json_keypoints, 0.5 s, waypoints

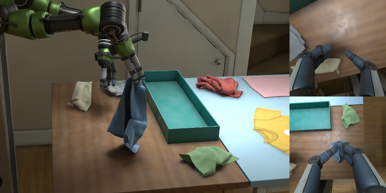R 369 -219 278, 42 0 -91, 5 -100 3, 0, tips 0 -7 146, 12 3 148, -12 3 147. L 313 108 123, 10 0 -99, -42 -91 -5, 34, tips 0 26 145, 12 -25 147, -12 -25 147. Base. Camera 127 -1543 788, 18 90 -39, 98 -18 4
{"right": {"points": [318.5, -218.2, 386.9, 368.3, -208.8, 277.7, 369.2, -228.8, 278.2], "thumb": [0.0, -7.3, 146.0], "index": [11.5, 2.8, 147.6], "middle": [-11.5, 2.9, 147.5]}, "left": {"points": [300.6, 107.8, 242.0, 301.7, 83.9, 121.4, 324.2, 132.5, 123.9], "thumb": [0.0, 26.0, 145.5], "index": [11.5, -24.7, 146.7], "middle": [-11.5, -24.8, 146.8]}, "base": [0.0, 0.0, 0.000]}

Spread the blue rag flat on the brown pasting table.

{"right": {"points": [289.4, -164.0, 429.9, 343.0, -154.1, 322.6, 344.4, -174.0, 323.3], "thumb": [0.0, 7.8, 138.2], "index": [11.5, -10.2, 141.1], "middle": [-11.5, -9.9, 141.2]}, "left": {"points": [300.5, 107.8, 242.1, 301.5, 83.5, 121.4, 324.3, 132.8, 124.0], "thumb": [0.0, 26.1, 145.4], "index": [11.5, -25.7, 146.5], "middle": [-11.5, -25.8, 146.6]}, "base": [-0.1, 0.0, 0.000]}
